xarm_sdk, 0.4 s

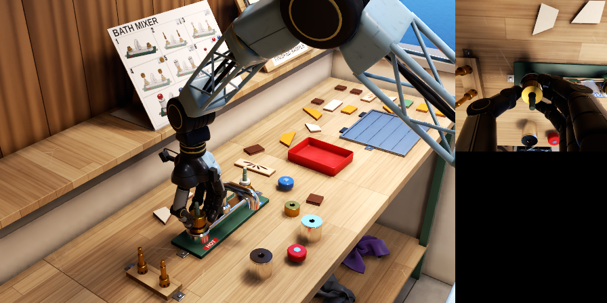R 762 40 85, 0 0 -100, -4 -100 0, 36, tips 0 -29 175, 30 19 176, 0 30 178, -30 19 176. Camera 111 793 820, 52 -70 -49, -81 -59 -2
arm.set_servo_cartesian([761.5, 39.7, 85.2, -179.9, 0.1, -2.2])
arm.set_gripper_position(199)
arm.move_thumb(0.0, -28.5, 175.5)
arm.move_index(30.3, 18.8, 175.9)
arm.move_middle(0.0, 30.3, 178.3)
arm.move_ring(-30.3, 18.7, 175.6)

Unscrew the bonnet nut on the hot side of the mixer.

arm.set_servo_cartesian([761.3, 37.5, 86.1, -180.1, -0.3, 45.2])
arm.set_gripper_position(116)
arm.move_thumb(0.0, -18.5, 172.5)
arm.move_index(30.3, 20.3, 176.9)
arm.move_middle(0.0, 19.4, 175.3)
arm.move_ring(-30.3, 20.7, 176.6)
